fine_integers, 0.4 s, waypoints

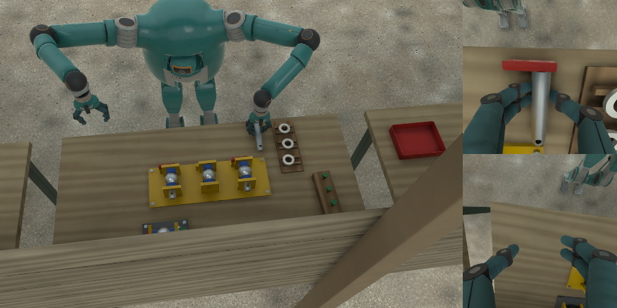R 423 -373 205, 0 0 -100, -19 98 0, 66, tips 0 -42 146, 12 41 147, -12 41 147. L 427 295 20, 0 0 -100, 2 100 0, 23, tips 0 21 146, 12 -19 147, -12 -19 147. Base. Camera 1388 30 1558, -48 8 -87, 12 99 2
42336,-37310,20454,2951,-31235,2,6600,0,-4228,14554,1151,4083,14679,-1152,4082,14677,42671,29464,1980,341,31369,-35,2303,0,2145,14551,1151,-1879,14682,-1151,-1857,14682,0,0,0

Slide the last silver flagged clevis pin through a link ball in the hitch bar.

42334,-37296,20467,2952,-31235,4,6645,0,-4199,14553,1152,4140,14678,-1152,4140,14675,42678,29480,2006,202,31368,-41,594,0,-1155,12751,1151,750,13452,-1152,672,13451,-60,23,-4
